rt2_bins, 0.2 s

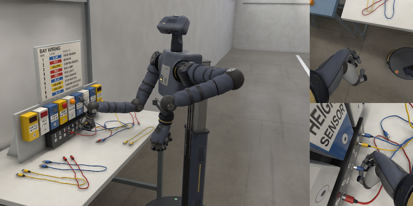R 597 -262 37, 65 -10 -76, -59 -69 -42, 2, tips 17 34 106, 19 58 108, 7 45 63, -10 43 56, -22 42 51. L 309 492 209, -49 -21 -84, -84 -12 52, 11, tips 17 -29 107, 18 -65 107, 7 -44 74, -10 -41 66, -21 -39 59. Base. Camera 797 1677 803, -33 -90 -29, -94 34 2

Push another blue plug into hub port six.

0 130 126 130 128 128 128 255 128 128 128 128 128 128 128 128 128 128 128 128 128 128 128 128 128 128 128 128 128 227 128 128 128 128 128 128 128 128 128 128 128 128 128 128 128 128 128 128
